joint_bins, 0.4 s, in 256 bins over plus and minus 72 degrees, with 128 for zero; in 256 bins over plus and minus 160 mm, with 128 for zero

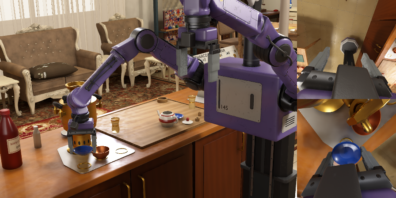R joints 135 17 -14 83 13 -57 124, 541 -433 1007, 0 0 -100, -77 63 0, 79. L joints 139 -3 20 23 57 -159 81, 560 169 1409, 0 0 -100, 0 -100 0, 94. Torso joints 825. Base. Camera 1405 888 1684, -65 -70 -29, -73 69 -3

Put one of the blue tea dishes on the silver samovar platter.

123 129 129 127 128 132 126 206 128 128 128 127 129 127 129 255 128 128 128 128
